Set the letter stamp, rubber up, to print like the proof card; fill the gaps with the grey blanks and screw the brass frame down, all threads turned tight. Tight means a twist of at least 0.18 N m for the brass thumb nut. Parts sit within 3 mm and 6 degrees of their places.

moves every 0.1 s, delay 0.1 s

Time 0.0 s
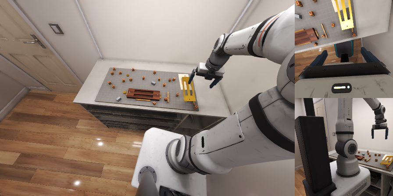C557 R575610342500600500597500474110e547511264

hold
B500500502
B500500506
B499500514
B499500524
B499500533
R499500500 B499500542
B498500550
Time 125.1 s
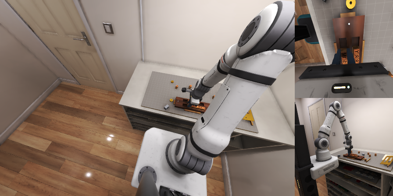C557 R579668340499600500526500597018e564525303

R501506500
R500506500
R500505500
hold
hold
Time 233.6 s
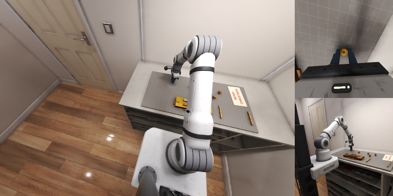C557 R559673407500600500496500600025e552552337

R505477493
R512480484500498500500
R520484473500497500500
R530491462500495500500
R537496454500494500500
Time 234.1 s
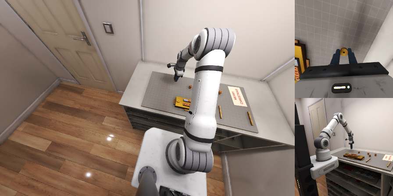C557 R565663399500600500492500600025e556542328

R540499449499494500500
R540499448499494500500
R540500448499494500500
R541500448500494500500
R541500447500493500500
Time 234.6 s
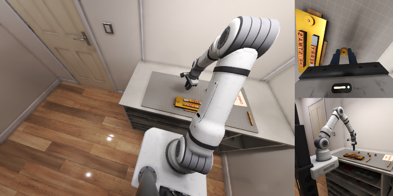C557 R584662375499600500482500598025e565534317

R541500447499493499500
R541500448499494499500
R540500449499494499500
R537500453500494500500
R532501459500495500500
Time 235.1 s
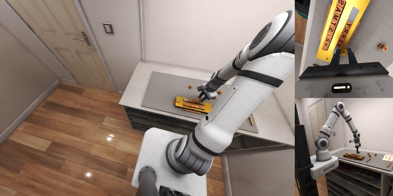C557 R605662347499600500471500596025e575528302

R524504470499496499500
R515506482
R507506492
R502504497500500500500
R500502500
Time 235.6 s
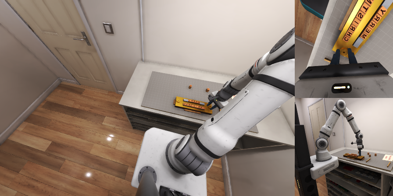C557 R616665333500600500465500594025e582527297

R500501501
hold
R500500500
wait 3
R501500500
R503500501
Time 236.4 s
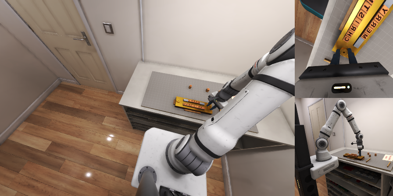C557 R616665333500600500465500594025e582528297

R505500502
R505501502
R505501502
R504501502
R503501501
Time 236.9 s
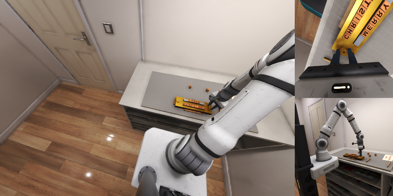C557 R618666334500600500465500594025e584529298

R502502500
R501503500
R501504500
R500504500
R500504500
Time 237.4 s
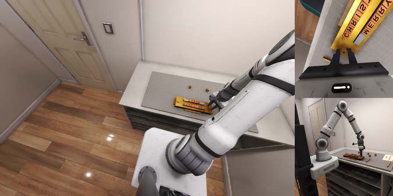C557 R619667335500600500465500594025e585530299

R500505500
R500504500
R500503500
R500500500
hold
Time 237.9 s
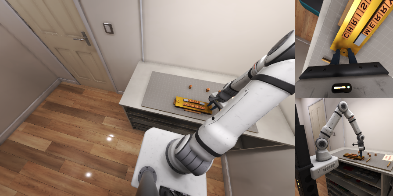C557 R619669335500600500465500594025e586531300

hold
hold
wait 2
R500500500500514500500
R500500500500530500500
R500500500500544500500
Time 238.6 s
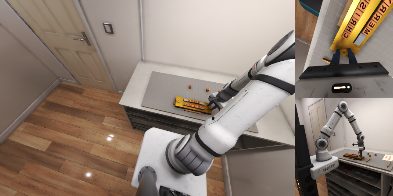C557 R619669335500600500478500598025e586531299

R500500500500552500500
R500500500500556500500
R500500499500557500500
R500500499500557500500
R500500499500557500500
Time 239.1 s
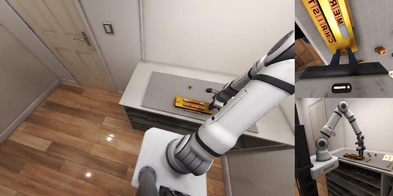C557 R619669334500600500567500574025e586531299

R500500499500557500500
R500500499500557500500
R500500499500557500500
R500500499500557500500
R500500499500557500500
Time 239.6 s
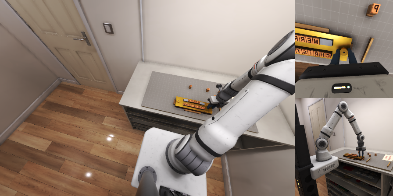C557 R619669334500600500598500480025e586531299

R499500500500557500500
R499500500500557500500
R499500500500557500500
R499500500500557500500
R499501500500557500500
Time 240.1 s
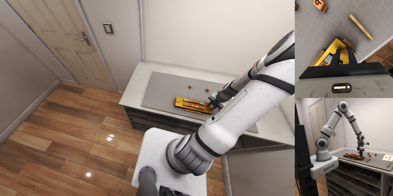C557 R619669335500600500533500406025e586531299

R499501500500557500500
R499501500500557500500
R499501500500557500500
R499501500500557500500
R500501500500557501500
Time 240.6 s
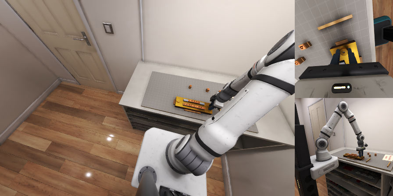C557 R619669335500600500436500423025e586531300

R500501500500557501500
R500501500500557500500
R500501500500555500500
R500501500500548500500
R500501500500539500500
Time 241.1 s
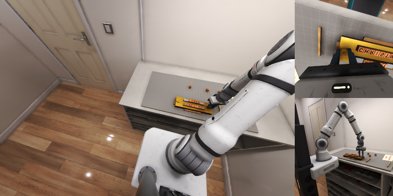C557 R619669335500600500401500513025e586531300

R500501500500523500500
hold
hold
hold
R500501500500500500510
R500501500500497500508
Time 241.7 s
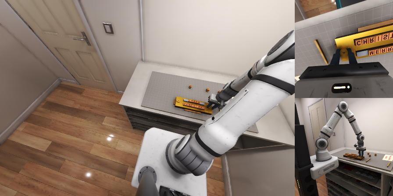C557 R619669335500600500408500540025e586531300

R500501500500485500500
R500500500500470500500
R500499500500456500500
R500499500500448500500
R500500500500444500500
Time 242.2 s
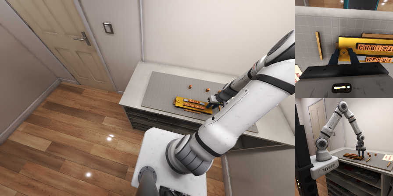C557 R619669335500600500400500503033e586531300

R500500500500443500500
R500500499500443500500
R500500500500443500500
R500500500500443500500
R500500500500443500500
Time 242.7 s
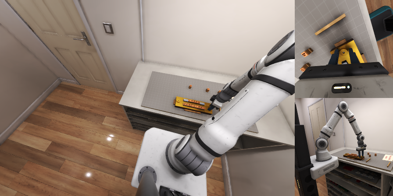C557 R619669335500600500455500411033e586531300

R500500500500443500500
R500500500500443500500
R500500500500443500500
R500499500500443500500
R500499500500442500500
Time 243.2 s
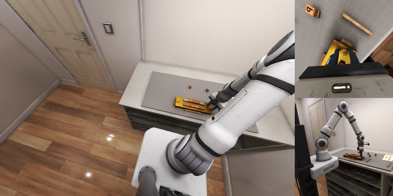C557 R619669335499600500553500415033e586531300

R500500500500442500500
R500500500500443500500
R500500500500443499500
R500500500500443499500
R499500499500443500500
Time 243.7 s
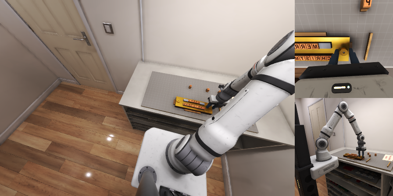C557 R619669335500600500600500504033e586531300

R500500499500443500500
R500500500500443500500
R500500500500443500500
R500500500500443500500
R500499500500443500500
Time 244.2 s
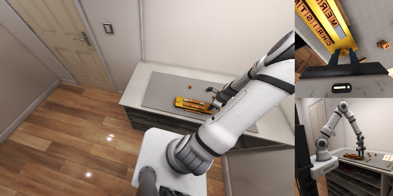C557 R619669335500600500548500588033e586531300

R500499500500444500500
R500500500500451500500
R500500500500462500467
R500500500500478500500
R500500500500494500500
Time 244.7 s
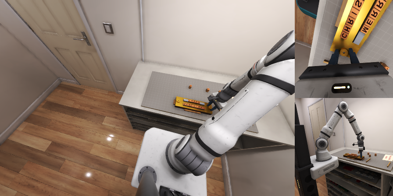C557 R619669335499600500470500595033e586531300

R500500500500513500500
R500500500500530500500
R500500500500544500500
R500500500500552500500
R500500500500556500500
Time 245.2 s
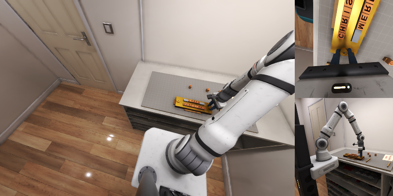C557 R619669335499600500510500599025e586531300

R500500500500557500500
R500500499500557500500
R500500499500557500500
R500500499500557500500
R500500499500557500500
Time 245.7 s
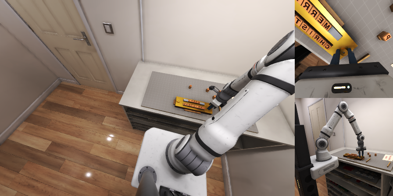C557 R619669335499600500591500542025e586531299

R500500499500558500500
R500500499500558500500
R500500499500557500500
R500500499500557500500
R500500499500557500500
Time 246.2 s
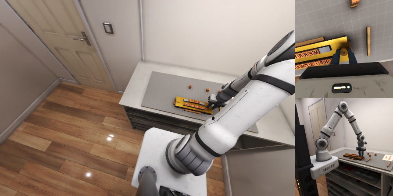C557 R619669335500600500582500443025e586531299

R499500499500557500500
R499500499500557500500
R499500500500557500500
R499500500500557501500
R499500500500557501500
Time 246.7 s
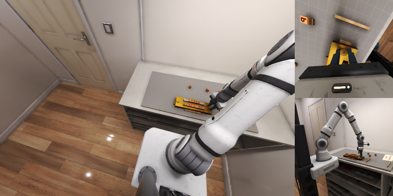C557 R619669335500600500493500400025e586531300

R499500500500557500500
R499500500500557500500
R499500500500558501500
R499500500500558501500
R500500500500557500500
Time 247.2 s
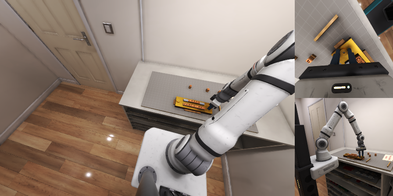C557 R619669335500600500411500455025e586531300

R500500500500555500500
R500500500500549500500
R500500500500539500500
R500500500500522500500
R500500500500508500500
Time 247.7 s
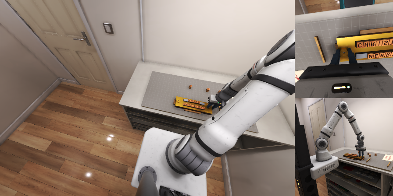C557 R619669335500600500407500537025e586531300

hold
hold
R500500500500500500510
R500500500500498500508
R500500500500485500500
R500500500500471500500
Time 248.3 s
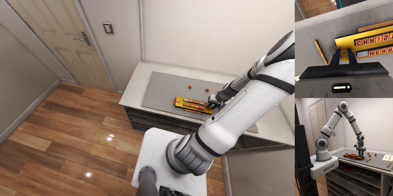C557 R619669335500600500407500537033e586531300

R500500500500457500500
R500500500500448500500
R500500500500444500500
R500500500500443500500
R500500500500443500500
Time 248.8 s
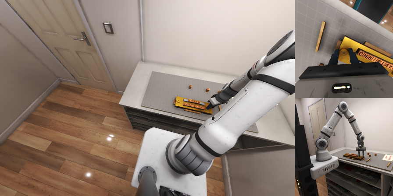C557 R619669335500600500411500454033e586531300

R500500499500443500500
R500500499500443500500
R500499500500443500500
R500499500500443500500
R500500500499442500500
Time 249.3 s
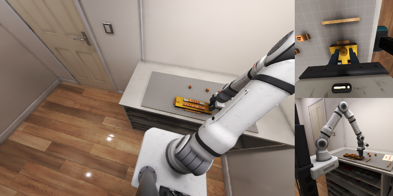C557 R619669335500600500494500400033e586531300

R500500500499442500500
R500500500500443500500
R500500500500443500500
R500500500500443500500
R499500500500443500500
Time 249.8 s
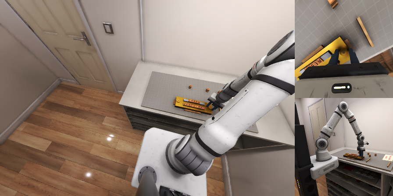C557 R619669335500600500583500445033e586531300

R500500500500443500500
R500499500500443500500
R500499500500443500500
R500500500500443500500
R500500500500443500500
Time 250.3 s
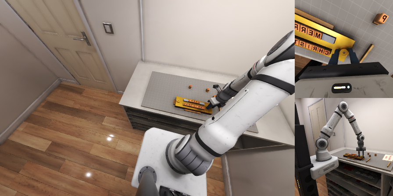C557 R619669335500600500590500543033e586531300

R500500500500443500500
R500500500500443500500
R500500500500443500500
R500500500500444500500
R500500500500451500500
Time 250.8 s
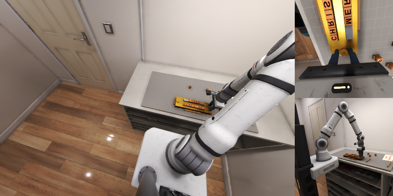C557 R619669335499600500509500600033e586531300

R500500499500461500467
R500499500501478500500
R500499500501495500500
R500500500500514500500
R500500500500529500500
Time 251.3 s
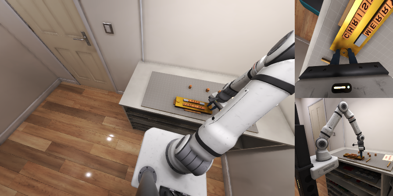C557 R619669335500600500467500594025e586531300

R500500500500543500500
R500500500500552500500
R500500499500556500500
R500500499500557500500
R500500499500558500500
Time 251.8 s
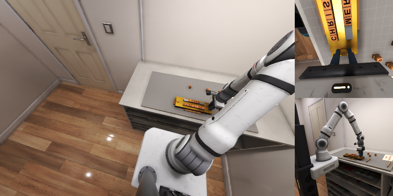C557 R619669335500600500549500587025e586531300

R500500499500558500500
R500500499500557500500
R500500499500557500500
R500500499500557500500
R500500499500557500500
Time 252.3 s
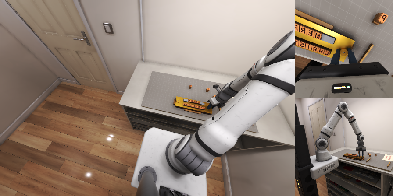C557 R619669335500600500600500502025e586531300

R500500499500557500500
R500500499500557500500
R500500499500557500500
R500500499500557500500
R500500499500557500500
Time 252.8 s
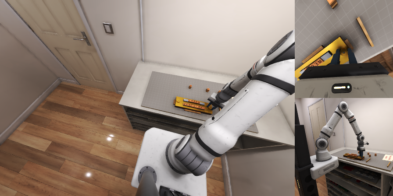C557 R619670335500600500553500415025e586531300

R499500500500557500500
R499500500500558500500
R499500500500558500500
R499500500500557500500
R499500500500557500500
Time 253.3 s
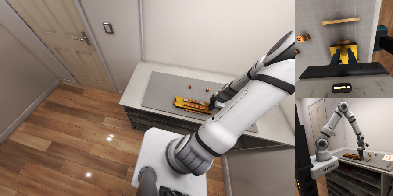C557 R619670335500600500453500411025e586531300

R500500500500557500500
R500500500500557500500
R500500500500557500500
R500500500500556500500
R500500500500549500500
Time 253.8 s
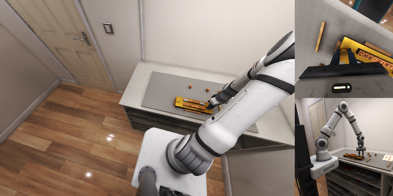C557 R619670335500600500400500494025e586531300

R500500500500539500500
R500500500500522500500
R500500500500508500500
hold
hold
